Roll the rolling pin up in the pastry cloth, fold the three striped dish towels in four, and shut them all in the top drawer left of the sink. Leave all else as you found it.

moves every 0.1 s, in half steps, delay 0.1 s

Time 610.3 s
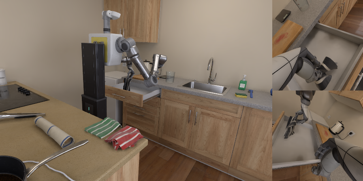C517 R561585699500600500471500596035t514525634i525576635m507576636r489576631e538581611 L483603735457586472428449454000t517458633i525443635m506443635r489448632e426490775

L503496505487490521500t501489496
L503498505485492521500t501489496
L502500504485492521500t501489496e530502486
L502502504486492519500t501489496
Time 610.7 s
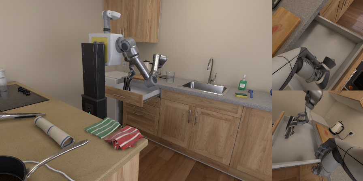C517 R561586699499600500471500596035t514525634i525576635m507576636r489576631e538581611 L484603736447575460440433455000t517458633i525443635m506443635r489448632e433487772

L502502507486490519500t501489496
L502504507483490520500t501489496
L503504508483492520500t501489496
L502506507484492518500t501489496
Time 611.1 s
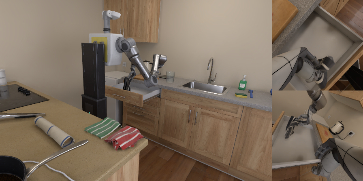C517 R561586699499600500471500596035t514525634i525576635m507576636r489576631e538581611 L485603737440561448454421460000t517458633i525443635m506443635r489448632e437491770

L502506507484492518500t501489496
L502506507487494515500t501489496
L500502503t501489496
Lt501489496
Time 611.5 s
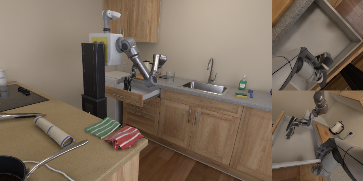C517 R561586699499600500471500596035t514525634i525576635m507576636r489576631e538581611 L486604738437547439466412467000t517459633i525443635m506443635r489448632e439500769

L496498499500500500500t501489496
Lt501489496
L497498500t501489496
Lt501489496
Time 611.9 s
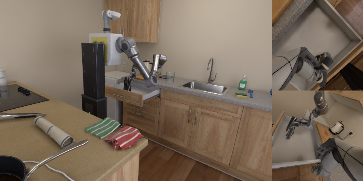C517 R561586699499600500471500596035t514525634i525576635m507576636r489576631e538581611 L486604738436547439466412467000t517459633i525443635m506443635r489448632e440500769

Lt501489496
Lt501489496
Lt501489496
Lt501489496
Lt501489496
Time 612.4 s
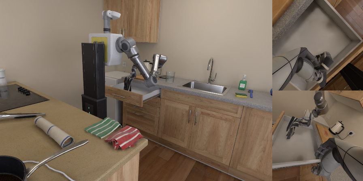C517 R561586699499600500471500596035t514525634i525576635m507576636r489576631e538581611 L486604738436547439466412467000t517459633i525443635m506443635r489448632e440500769

Lt501489496
Lt501489496
Lt501489496
Lt501489496
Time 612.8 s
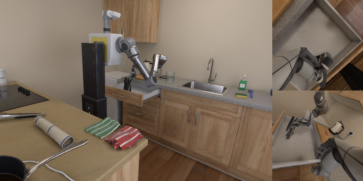C517 R561586699499600500471500596035t514525634i525576635m507576636r489576631e538581611 L486604738436547439466412467000t517459633i525443635m506443635r489448632e440500769

Lt501489496
Lt501489496
Lt501489496
Lt501489496
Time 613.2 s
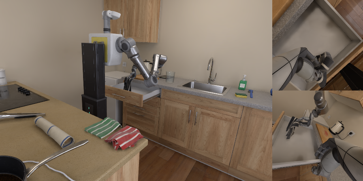C517 R561586699499600500471500596035t514525634i525576635m507576636r489576631e538581611 L486604738436547439466412467000t517459633i525443635m506443635r489448632e440500769

Lt501489496
Lt501489496
Lt501489496
Lt501489496
Lt501489496
Lt501489496
Lt501489496
Lt501489496
Lt501489496
L494500495504504495500t501489496
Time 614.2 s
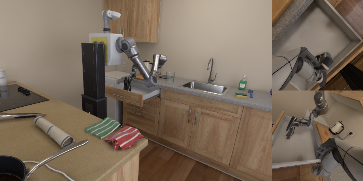C517 R561586699499600500471500596035t514525634i525576635m507576636r489576631e538581611 L486604738436547439466412467000t517459633i525443635m506443635r489448632e440500769

L491500487509510489500t501489496e503480500
L487500484512516486500t501489496e501474498
Re502498504 L487500484512516484500t501489496e500474500
L487500484512516484500t501489496e496478502
